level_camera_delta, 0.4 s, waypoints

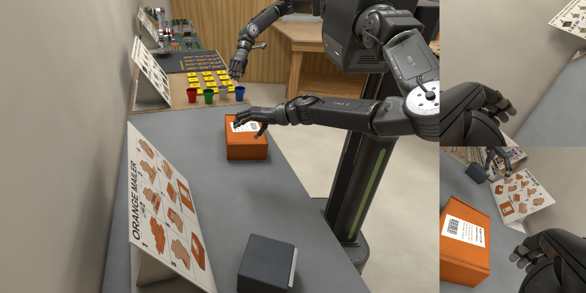R 84 459 1197, -8 98 -19, -40 -21 -89, 60, tips 12 3 105, 18 76 105, 3 76 105, -10 76 102, -23 76 91. L 84 470 777, -47 87 16, 82 50 -28, 59, tips 13 -3 104, 18 -75 106, 3 -75 105, -11 -75 102, -23 -76 91. Base. Camera 1463, 0 57 82, 100 1 0

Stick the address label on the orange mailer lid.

done
